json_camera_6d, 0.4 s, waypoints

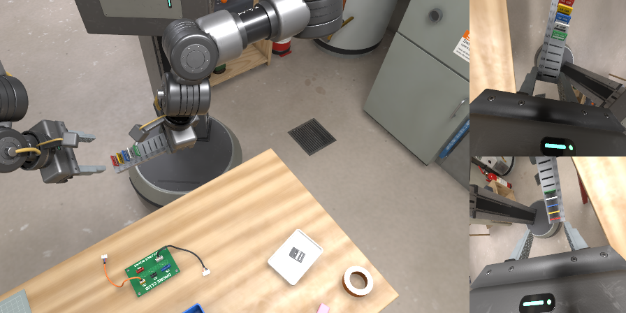R -300 -6 763, 40 3 91, 38 90 -20, 62. L -148 -37 796, -31 33 89, -38 -90 20, 39. Camera 790, 0 -57 -82
{"right": {"position": [-0.300, -0.006, 0.763], "rotation": [0.831, -0.432, -0.351, 0.384, 0.901, -0.200], "gripper": 0.062}, "left": {"position": [-0.148, -0.037, 0.796], "rotation": [-0.871, 0.278, -0.405, -0.381, -0.903, 0.200], "gripper": 0.039}}

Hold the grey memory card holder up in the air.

{"right": {"position": [-0.300, 0.001, 0.764], "rotation": [0.837, -0.381, -0.393, 0.335, 0.924, -0.182], "gripper": 0.062}, "left": {"position": [-0.157, -0.044, 0.793], "rotation": [-0.895, 0.249, -0.370, -0.334, -0.925, 0.184], "gripper": 0.001}}
